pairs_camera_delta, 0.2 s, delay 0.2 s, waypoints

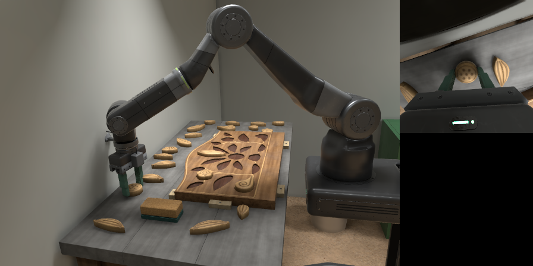R -201 162 946, 7 95 32, 48 -31 82, 53. Base. Camera 1259, -7 -95 -32

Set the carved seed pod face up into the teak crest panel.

position x=-2 y=-28 z=-9 grip=-10 | base forward=+0 left=+0 turn_left=+0.0
